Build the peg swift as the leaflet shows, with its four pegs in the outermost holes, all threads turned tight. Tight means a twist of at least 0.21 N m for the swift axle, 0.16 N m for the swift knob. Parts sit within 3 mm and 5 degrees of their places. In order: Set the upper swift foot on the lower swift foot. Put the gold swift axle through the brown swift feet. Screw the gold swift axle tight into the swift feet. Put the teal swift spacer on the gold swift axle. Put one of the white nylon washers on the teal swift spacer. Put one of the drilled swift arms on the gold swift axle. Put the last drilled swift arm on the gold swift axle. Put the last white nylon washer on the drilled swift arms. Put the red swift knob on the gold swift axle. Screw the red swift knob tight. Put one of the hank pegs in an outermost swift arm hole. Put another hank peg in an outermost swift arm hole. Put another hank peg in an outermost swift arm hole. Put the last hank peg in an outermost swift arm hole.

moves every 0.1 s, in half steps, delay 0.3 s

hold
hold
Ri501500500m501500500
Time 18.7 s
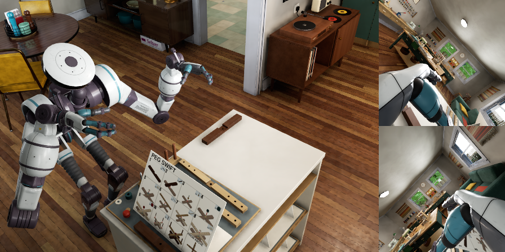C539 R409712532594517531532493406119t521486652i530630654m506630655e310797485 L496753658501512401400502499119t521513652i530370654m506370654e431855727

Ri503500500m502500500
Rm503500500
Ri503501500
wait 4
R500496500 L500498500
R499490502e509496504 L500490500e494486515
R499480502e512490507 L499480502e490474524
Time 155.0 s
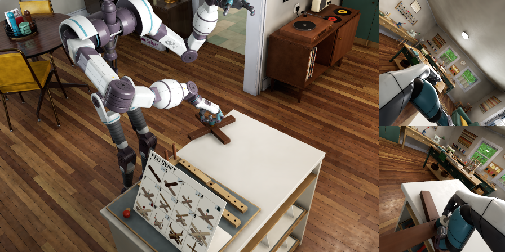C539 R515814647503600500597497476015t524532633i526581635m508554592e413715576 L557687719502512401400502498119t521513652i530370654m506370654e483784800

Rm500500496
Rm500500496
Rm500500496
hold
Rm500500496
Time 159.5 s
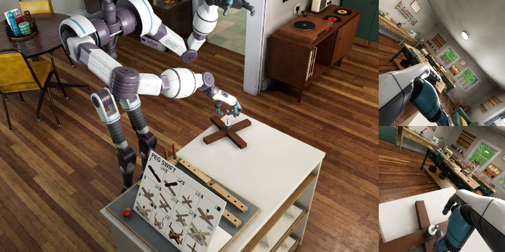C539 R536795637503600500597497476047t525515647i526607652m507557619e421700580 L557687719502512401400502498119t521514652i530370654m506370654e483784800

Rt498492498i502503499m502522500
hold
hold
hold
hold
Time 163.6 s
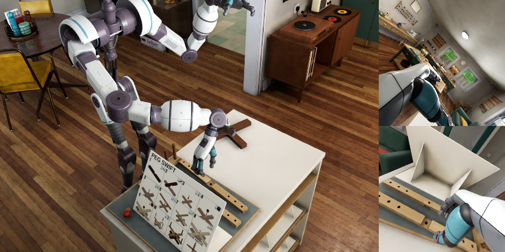C539 R505807548503600499424502435045t522525653i533591654m509590654e414731581 L557687719502512401400502498119t521514652i530370654m506370654e483784800

hold
hold
hold
hold
R501502498
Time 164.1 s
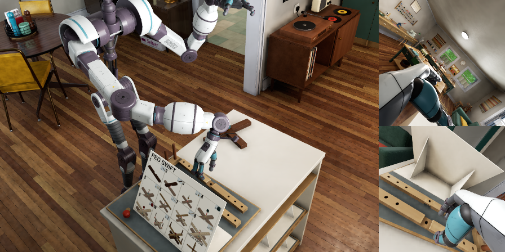C539 R504808547500600500425500434045t522525653i533591654m509590654e415731582 L557687719502512401400502498119t521514652i530370654m506370654e483784800

hold
hold
hold
R495514502
R490528502
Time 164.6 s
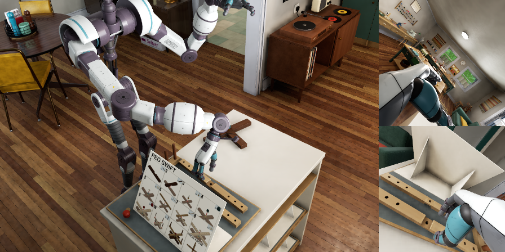C539 R504808547500600500425500434045t522525653i533591654m509590654e415731582 L557687719502512401400502498119t521514652i530370654m506370654e483784800

R490536502
R495530502
R497528501
R500524500
R500514500
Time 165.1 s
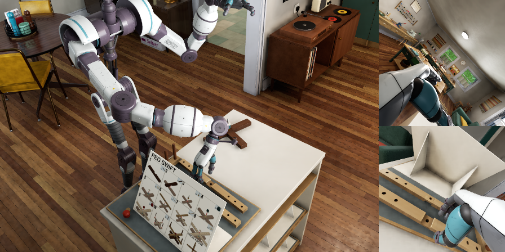C539 R503814547500600500425500434045t522525653i533591654m509590654e414734582 L557687719502512401400502498119t521514652i530370654m506370654e483784800

hold
hold
hold
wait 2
R499500502
hold
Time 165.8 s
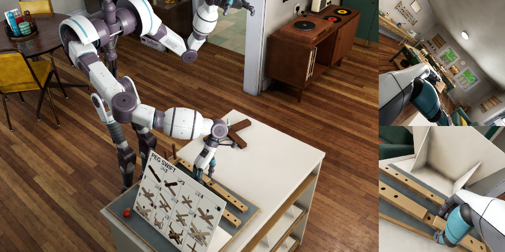C539 R503818547500600500425500434045t522525653i533591654m509590654e414737584 L557687719502512401400502498119t521513652i530370654m506370654e483784800

R498500499
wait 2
Rt500504500i500498500m500497500
Rt500505500i500496500m500495500
Rt500505500m500495500
Rt500505500i500496500m500495500
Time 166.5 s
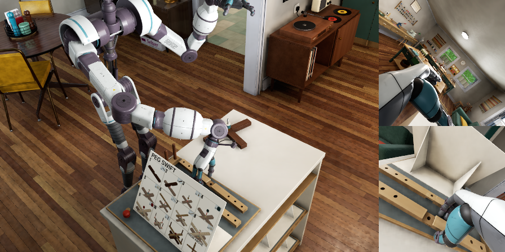C539 R502818547500600500425500434044t522526653i533590654m509589654e414737583 L557687719502512401400502498119t521514652i530370654m506370654e483784800

Rt500504500i500496500m500495500
Rt500504500i500496500m500495500
Rt499499500i500496500m500499500
Ri500496501
Ri500496500
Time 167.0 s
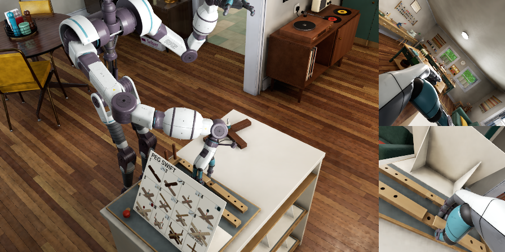C539 R502818547500600500425500434031t522532653i533584654m509583655e414737583 L557687719502512401400502498119t521513652i530370654m506370654e483784800

Rt500508498i500498499m500496498
Rt502522494i499492497m499490496
Rt503534489i498486495m499484494
R500490500t504535488i498484495m499483494
R500476500
R503462503500502500500i498483495m499483493
